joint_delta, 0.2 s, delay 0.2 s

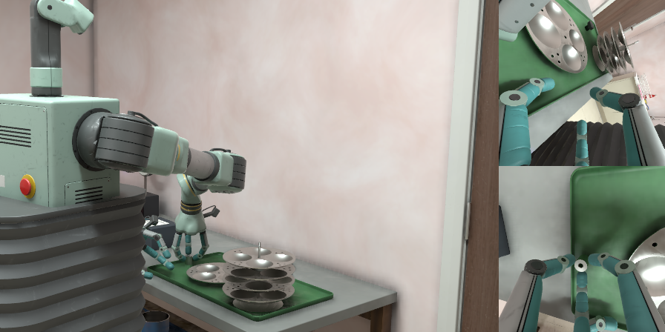R joints 74 -1 -97 62 -126 71 0, 580 104 34, 19 22 -96, -63 -72 -29, 25, tips 0 -20 146, 17 10 147, -18 10 147. L joints 60 49 -102 105 -31 16 -104, 422 56 57, 14 -90 -42, 7 -42 91, 72, tips 0 23 147, 47 -27 147, -48 -27 146. Torso joints 430. Base. Camera -832 -1182 594, 79 60 -15, 61 -79 2

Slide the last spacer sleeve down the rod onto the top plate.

R492498498492497492500479t500503500i495497499m505497499 L500500500500500500500499t500500500i500500500m500500500 B500500500
